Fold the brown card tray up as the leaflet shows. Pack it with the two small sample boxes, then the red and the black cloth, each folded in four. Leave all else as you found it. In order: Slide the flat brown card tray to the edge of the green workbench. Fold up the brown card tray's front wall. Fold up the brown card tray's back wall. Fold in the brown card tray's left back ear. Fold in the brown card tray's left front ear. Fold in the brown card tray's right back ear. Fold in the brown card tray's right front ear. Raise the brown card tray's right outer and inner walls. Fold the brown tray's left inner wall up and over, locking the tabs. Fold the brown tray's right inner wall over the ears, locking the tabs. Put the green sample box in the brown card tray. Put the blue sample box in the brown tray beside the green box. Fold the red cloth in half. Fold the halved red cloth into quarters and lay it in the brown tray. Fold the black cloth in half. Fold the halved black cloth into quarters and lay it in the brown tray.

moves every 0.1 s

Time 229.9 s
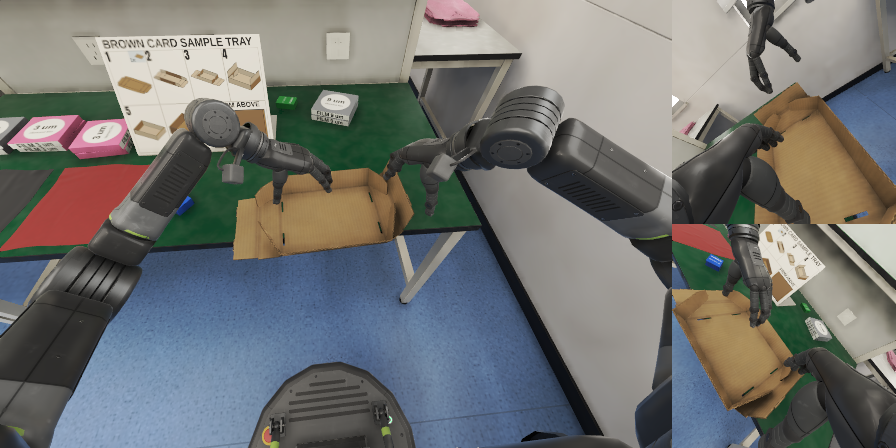C554 R540591338500600500445500583096t515488623i521604625m504606625r488607622l472605602e621565284 L484602346511599503404512473096t515512623i521395624m504394626r488394622l472396603e412589285 E494546

R488503498497503498500 L479487483502496493500
R484504498496503498500 L477488482502496493500
R483504498496504498500 L476490480502496493500
R483505497496504497500 L476492479501496493500
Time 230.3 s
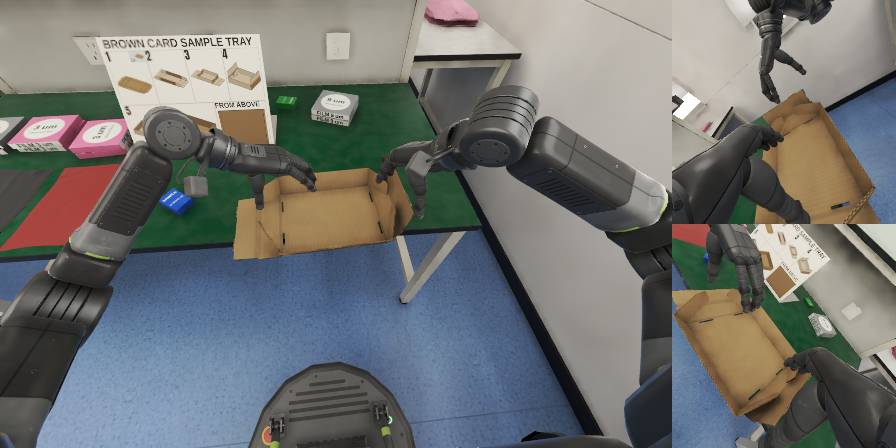C554 R535593337502600495448505586096t515488623i521604625m504606625r488607622l472605602e616567289 L476597339520598507408522469096t515512623i521395624m504394626r488394622l472396603e403592276 E494546

R483505497496504497500 L477494479502496493500
R483505497495504498500 L478496480502495494500
R483505498495504498500 L480499481502496494500
R483505497496504498500 L481500481502496494500
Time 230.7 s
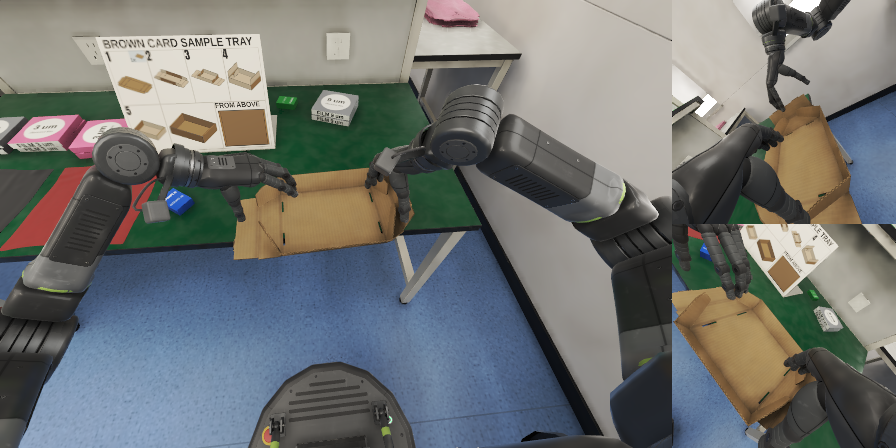C554 R528595336505599488453512588096t515488623i521604625m504606625r488607622l472605602e609568296 L468596332528595512412530464096t515512623i521395624m504394626r488394622l472396603e394595265 E494546

R483505497496504497500 L481501480502496494500
R483505497496504498500 L481501479502496495500
R483505498496505498500 L481502479502496495500
R484505498496505498500 L481503479502496495500
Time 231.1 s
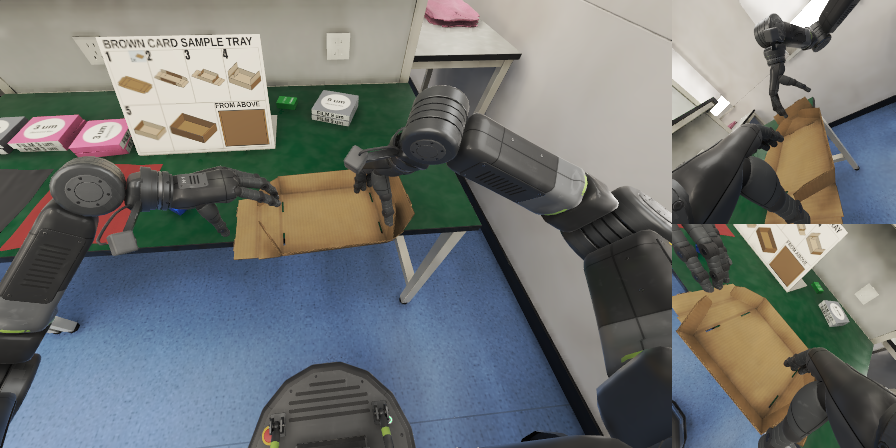C554 R522597335507598482459519589096t515488623i521604625m504606625r488607622l472605602e601569301 L461596324535592516417538460096t515512623i521395624m504394626r488394622l472396603e387597251 E494546

R484505497495504497500 L482505479502497495500e484498460
R484505498495504498500 L482506478503497495500
R486504498496503498500 L485506481502497495500
R490504498497503499500 L489505485501497496500
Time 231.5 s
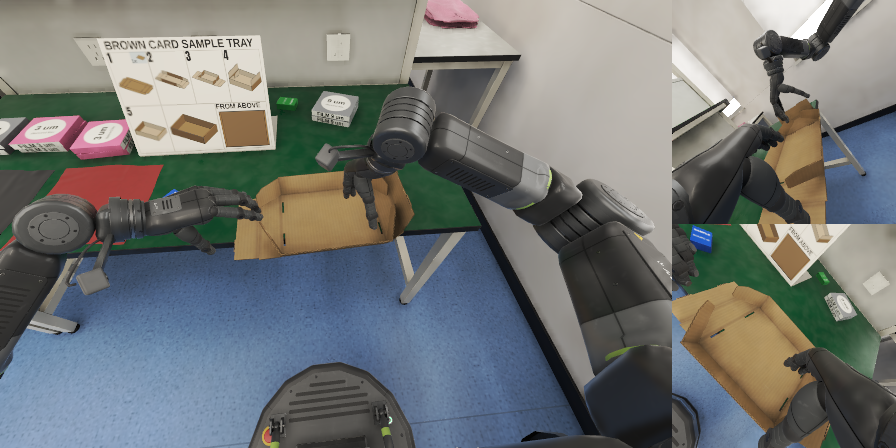C554 R516600335509597476465526590096t515488623i521604625m504606625r488607622l472605602e593570305 L454599317540589521421545458096t515512623i521395624m504394626r488394622l472396603e382596235 E494546

R495502498499502499500 L494503492
hold
R500499499
L501499499
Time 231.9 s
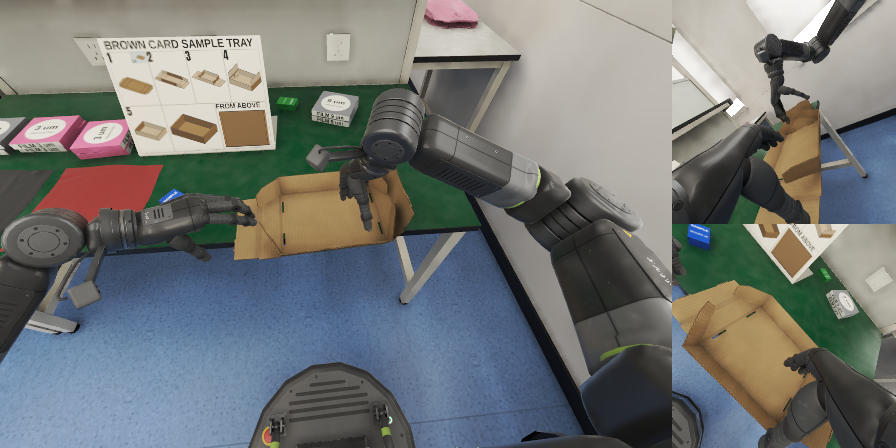C554 R514601334509596475467527590096t515488623i521604625m504606625r488607622l472605602e591571306 L452600315541588522423547457096t515512623i521395624m504394626r488394622l472396603e381596231 E494546

hold
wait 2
R502499499 L502499499
hold
L502499499
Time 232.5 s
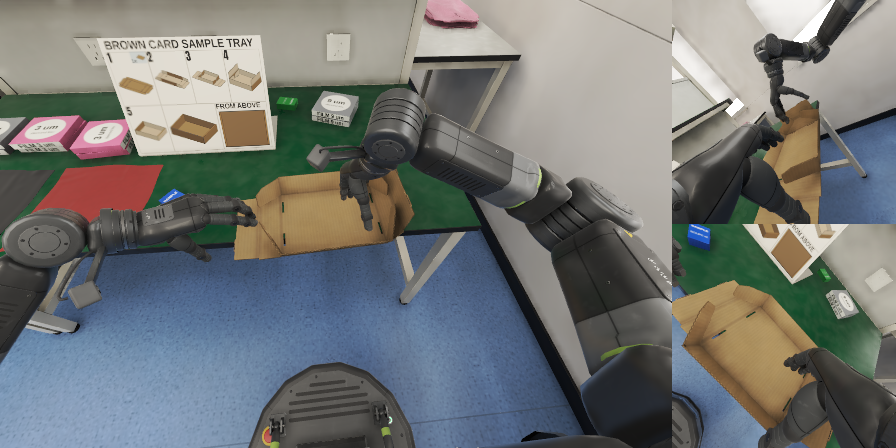C554 R514600334509596475467527590096t515488623i521604625m504606625r488607622l472605602e592571306 L453600315541588522423547457096t515512623i521395624m504394626r488394622l472396603e381596231 E494546

L501499499501500500500
hold
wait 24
Lm500501500
Li498499500m500517499r500508501l500501500
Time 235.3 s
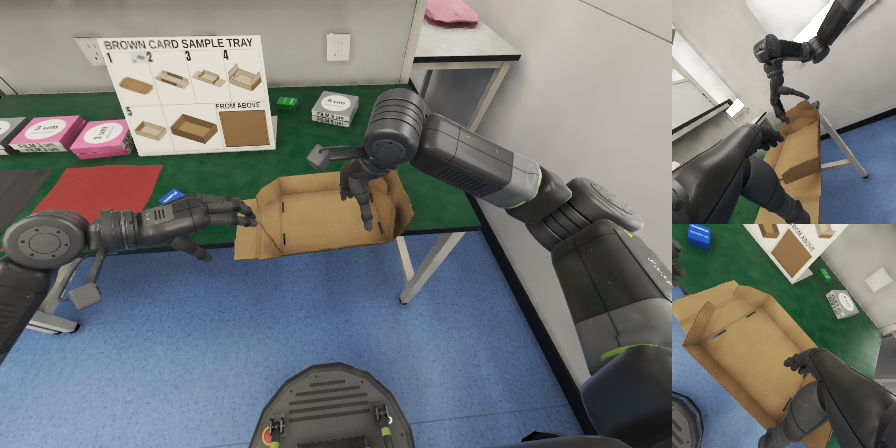C554 R514600334509596475467527590096t515488623i521604625m504606625r488607622l472605602e592571306 L453600315541588523423547457096t515512623i521395624m504395626r488394622l472396603e381596231 E494546

Li496500500m500545486r500538496l502520507
Li495500500m502556463r501562470l505550498
L501499499i496501500m502539455r502552450l506559470
Lm502516469r501525455l503538451
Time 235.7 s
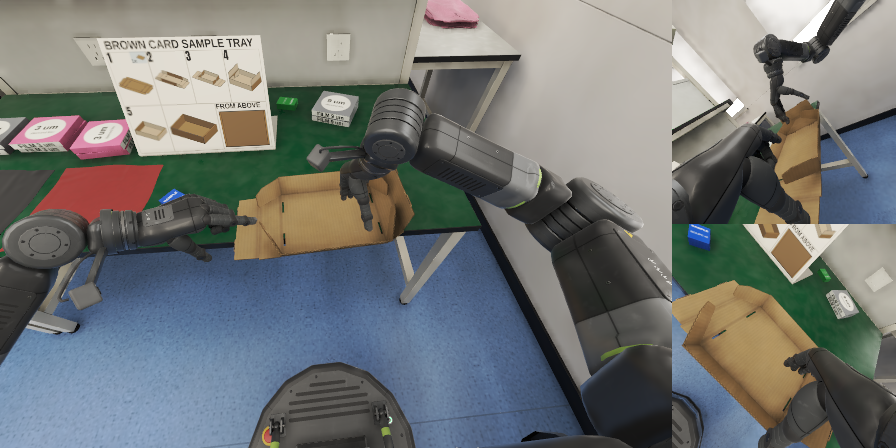C554 R514600334509596475467527590096t515488623i521604625m504606625r488607622l472605602e592571306 L453600315541588523423547457073t515512623i516394624m506455584r489459582l478459588e381596231 E494546

Lr501504478l501510461
Lm500501494l500500483
Lr501499495l501500495
Lm500500497r500500498
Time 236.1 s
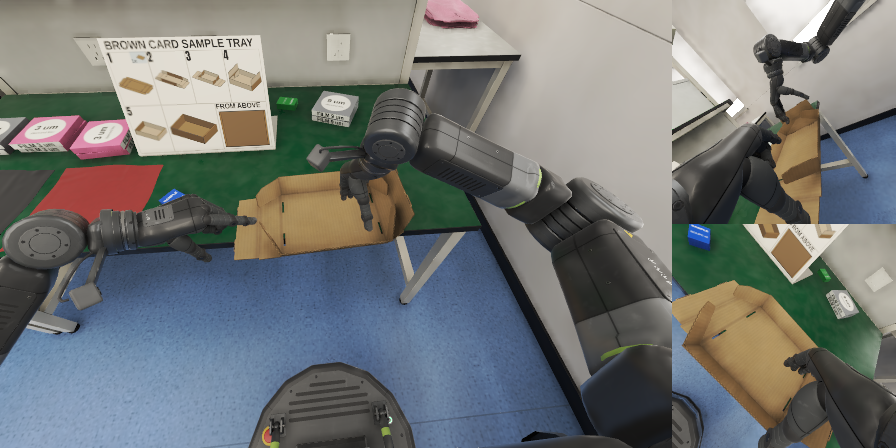C554 R514600334509596475467527590096t515488623i521604625m504606625r488607622l472605602e592571306 L453600315541588523423547457072t515513623i515395624m506456575r490460568l479461560e381596231 E494546

Lr500500498
Lr500500498
Lt500497501i500503501m500500499l500500499
R501500499 L501500499t500492502i500508502m500500497r500500497l500500498
R501502499 L502502500t500499500i500501500m500501500r500500499l500499500
R501505499 L502504500500500499500t499500500i500499500m500500501l500500501
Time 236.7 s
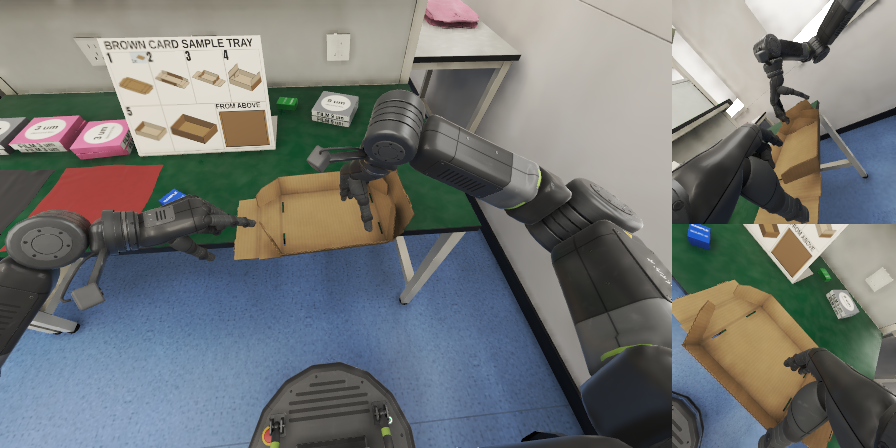C554 R514601334509596475467527590096t515488623i521604625m504606625r488607622l472605602e592571306 L453601315541588523423547457065t515508624i515399625m506457574r490460565l479461559e381596231 E494546

R501506499 L502505500t500499500i500499500r500500501
R501506500 L502505499i500502501
R501505500 L503506499501500500500i500503501
R501506499 L503506500t500492502i500509502m500500499r500500499l500500499
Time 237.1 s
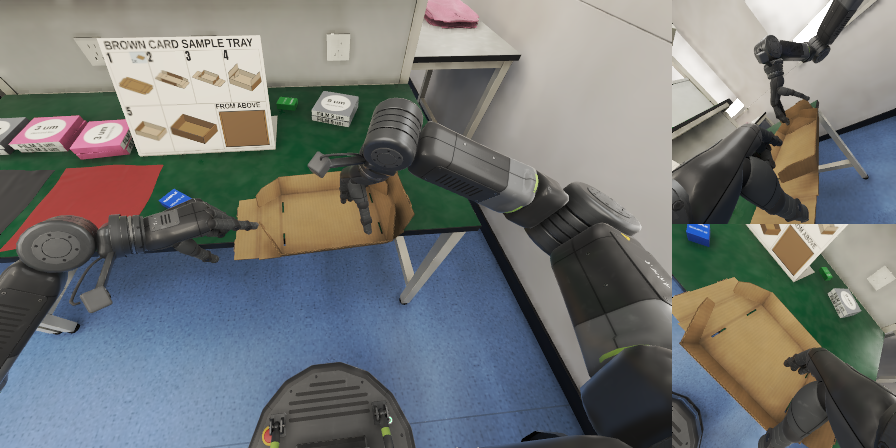C554 R514604334509596475467527590096t515488623i521604625m504606625r488607622l472605602e592572305 L454603315542588523423548457063t515506624i515400626m506456574r490460566l478461560e382598230 E494546

R501506499 L502506500501499499500t500498500i500501500m500501500r500499500l501500500
R501506499 L502507500t500497499i500501499
R501506499 L502507499i500500499r500500501
R500506499 L502507499t500497499i500503499
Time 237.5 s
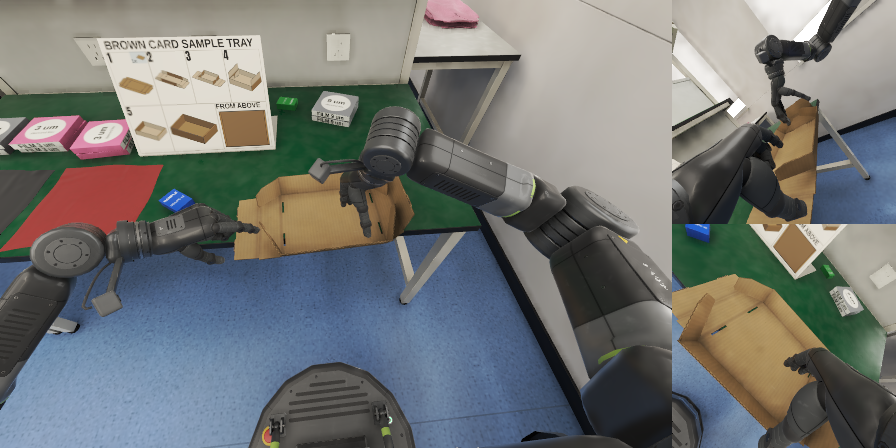C554 R514607334509596475467527590096t515488623i521604625m504606625r488607622l472605602e592574305 L454606315543587524424549457056t516501624i515404626m506457574r490460566l479461560e384600229 E494546

R500506500 L501508500t500495500i500504500m500499500
R500505500 L501509500500500499500t500497500
R501505499 L502509500t500488501i500510501m500500499r500500498l500500499
R501506499 L502508499t500498500i500502500m501500500r500500499
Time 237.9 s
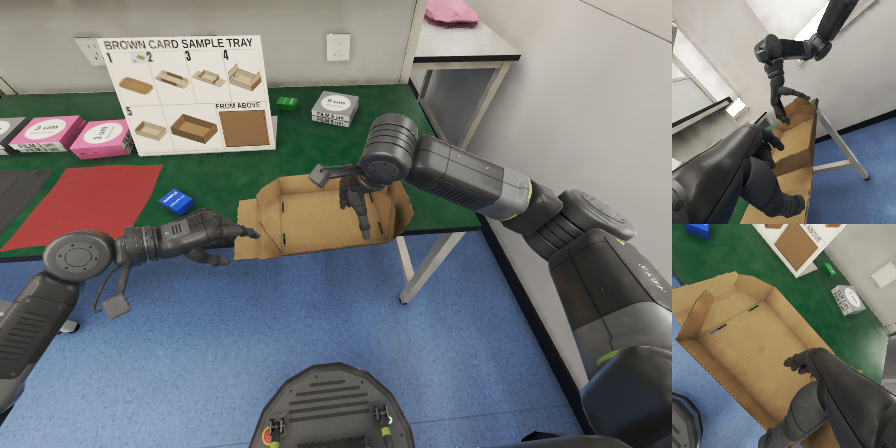C554 R514609334509596475467527590096t515488623i521604625m504606625r488607622l472605602e592575304 L455610315544587524425550457044t516493625i515412626m506457574r490460565l479461559e385601228 E494546

R501506499 L502509499501499500500t500497495i500503495m501500500
R501506499 L501509499t500497495i500503496m500500501r500500501
R501505499 L501510500t500491500i500510500m500500498r500500499l500499499
R501506499 L501510500501500499500t499503500i499499498m499500500r500500501l500500501
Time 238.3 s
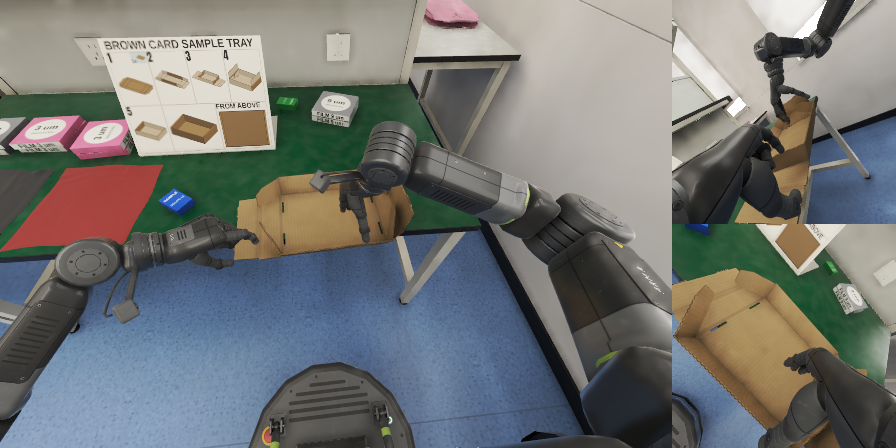C554 R514612334509596475467527590096t515488623i521604625m504606625r488607622l472605602e593576304 L455614315544586525425550457036t516488622i515418623m506456573r490460565l479461559e386603226 E494546

R501506499 L502510500t500501495i500500492l500500501
R501506499 L501510499t500502493m500500501
R501506499e502500500 L501510499t500497491i500502492
R500506500 L501511499t500496492i500504493
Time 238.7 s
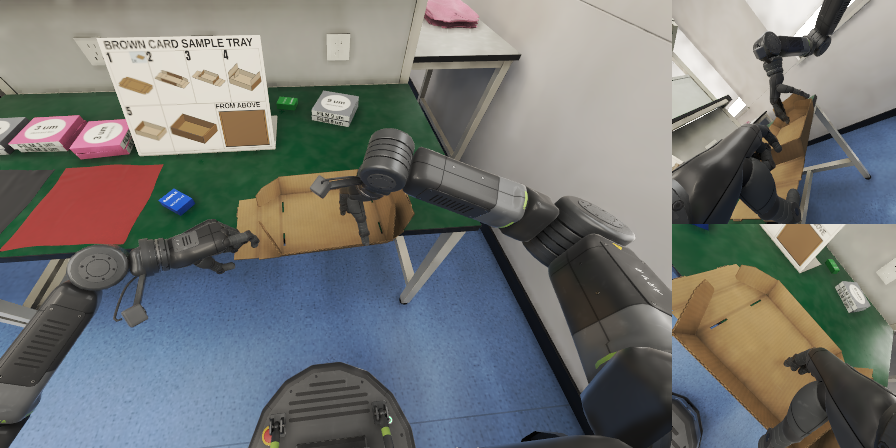C554 R515614334510596475467527590096t515488623i521604625m504606625r488607622l472605602e593577303 L455618315545586525426551457036t516489613i515418613m506456574r490460566l479461560e388604225 E494546

R500505500 L501511499500500499500t500495492i500505493
R500505499 L501511499501499499500t501495495i501504496
R501506499 L501511499i501504498
R501506499 L501511499t500497499r500500499
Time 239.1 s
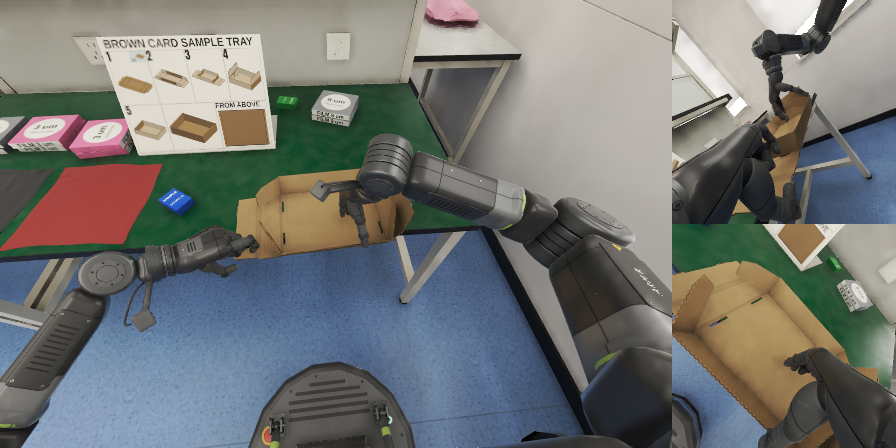C554 R514617334509596475467527590096t515488623i521604625m504606625r488607622l472605602e593577303 L455623315545585526427552457028t516483607i516424607m506456574r490460566l479461560e389606223 E494546

R501506499 L500512500t500492498i501507498m500500497r500500497l500500498
R500506499 L500513499t500497499i500501500m499500500r499500500l501500500
R500505499 L501514499t500496499i500504499m500500499r500500499l500500499
R500505499 L501514499t500502500i500500501m500500502r500500501l500500501
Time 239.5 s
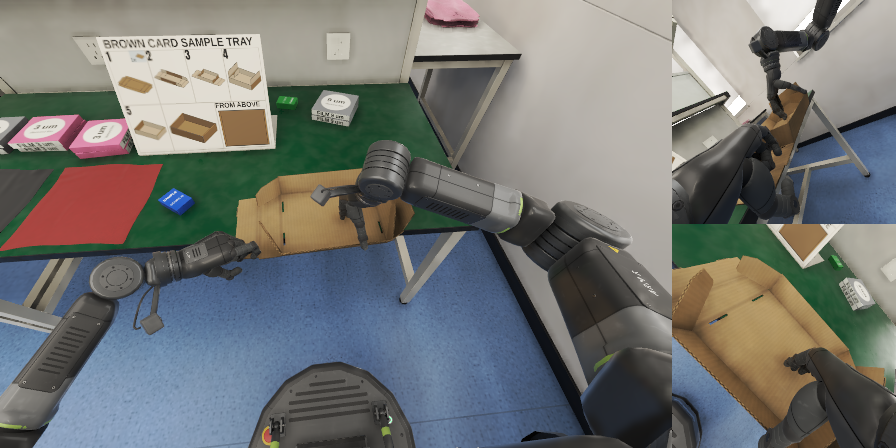C554 R514619334509596475467527590096t515488623i521604625m504606625r488607622l472605602e593579302 L455629315545585526427552457020t516478606i517428606m506456573r490460565l479461559e391608222 E494546

R501505499 L501513500
R501504499 L500510500t501496499i501505499m500500499r500500499l500500499
R501502500 L500506499t501498501i500501501m500500501r500500501l501500500
L500502499t500496500i500505499m500500499r500499500l500500499
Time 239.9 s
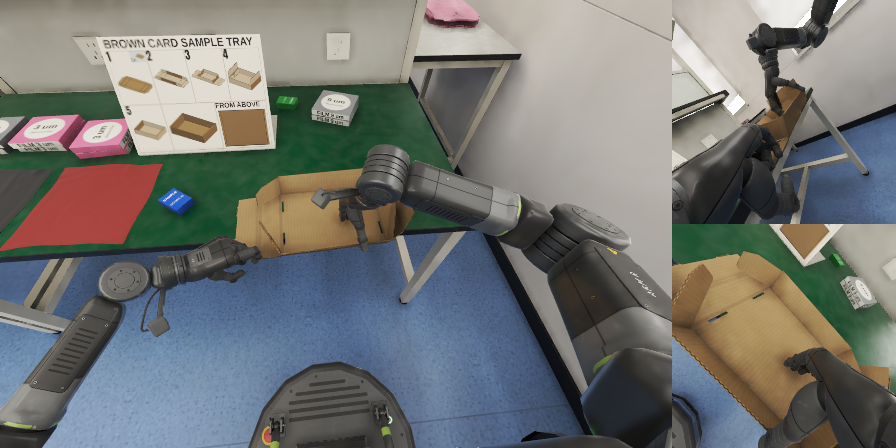C554 R514621334509596475467527590096t515488623i521604625m504606625r488607622l472605602e594580302 L455633315545585526427552457017t517476606i517431607m506457574r490460565l479461559e393610221 E494546

Lt500501501i500498501m500500501r500500501l500500501
R500499499
L501499499
hold
hold
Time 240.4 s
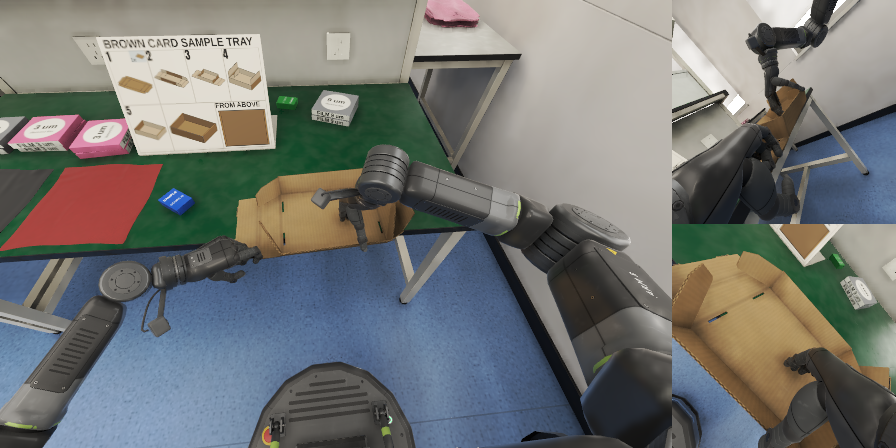C554 R514621334509596475467527590096t515488623i521604625m504606625r488607622l472605602e593580302 L455633315545585526427552457019t517477607i517429607m506456574r490460566l478461560e393610221 E494546

Li499500500
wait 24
R501500499
R501504499
R501508499
R500508499
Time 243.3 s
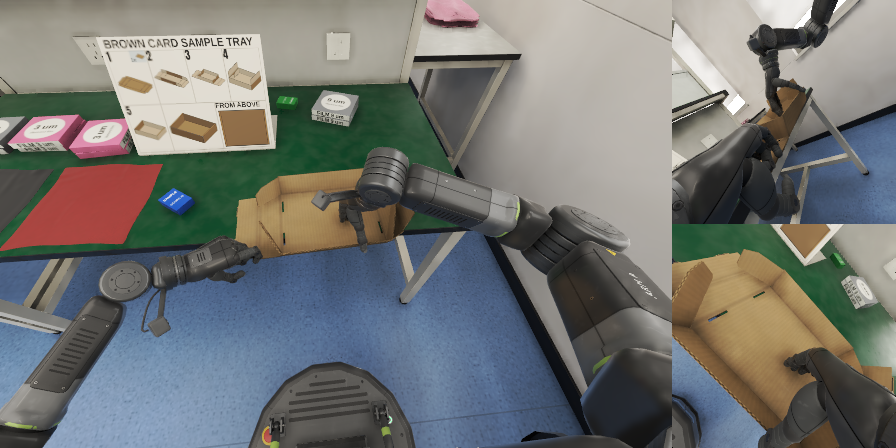C554 R514622334509596475467527590096t515487622i521604625m504605625r488607622l472605602e594580301 L455633315545585526427552457019t517477607i517429608m506456574r490460566l478461560e393610221 E494546

R501508498
R501508498
R501509498t501502501m501503501
hold
